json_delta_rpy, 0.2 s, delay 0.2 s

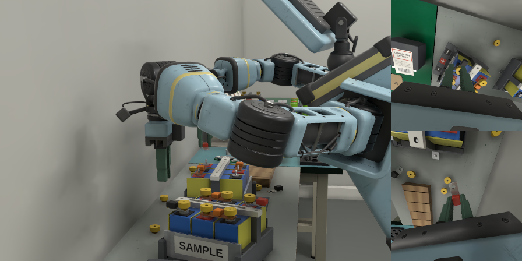R 578 -165 148, 2 -4 -100, 87 50 -1, 17. L 456 404 203, 0 0 -100, 18 -98 0, 16. Base. Camera -34 1432 511, 37 -91 -18, -93 -37 -2

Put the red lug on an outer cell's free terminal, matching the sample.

{"right": {"position": {"x": -15.3, "y": 33.1, "z": -1.0}, "rotation": {"roll": -0.2, "pitch": -0.1, "yaw": -6.1}, "grip": 0.00}}
